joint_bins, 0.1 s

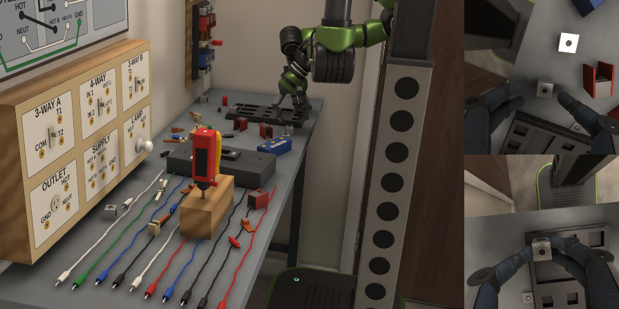R joints -13 -32 115 -35 -100 -81, 205 -244 903, -17 4 -98, 1 100 4, 20, tips 0 -18 145, 12 19 146, -12 19 146. L joints -78 -12 102 -38 -93 -85, 205 -54 904, -3 -2 -100, 95 31 -3, 43, tips 0 30 145, 12 -30 147, -12 -30 146. Torso joints 799. Base. Camera -35 1703 1492, 22 -90 -38, -97 -25 4

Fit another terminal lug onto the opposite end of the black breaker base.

128 128 127 128 129 128 10 128 128 128 128 128 128 128 128 128 128 128 128 128 128 128 87 128 128 128 128 128 128 128 128 128 128 128 128 128
